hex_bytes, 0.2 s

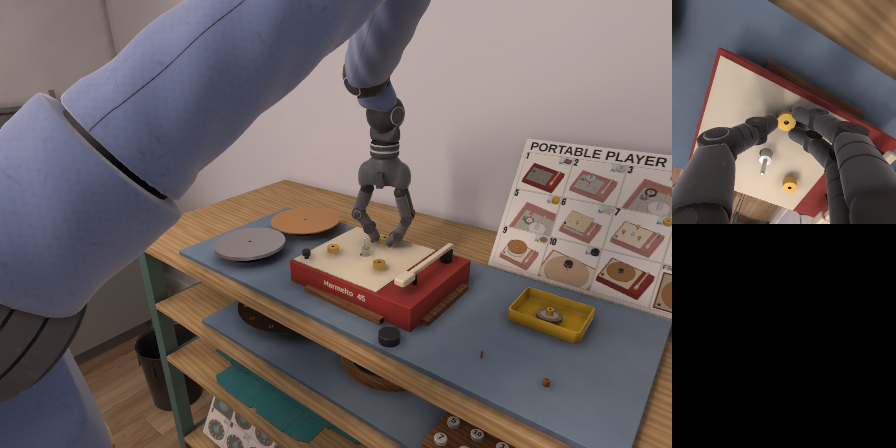R 91 419 935, -1 100 0, 95 1 -30, 15, tips 0 -19 176, 15 19 178, -15 17 178. Base. Camera 506, -1 39 92, 100 3 0

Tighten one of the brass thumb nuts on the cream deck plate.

8098098077EE7F6CDAFFF8008008008008008008007F37FA800800800
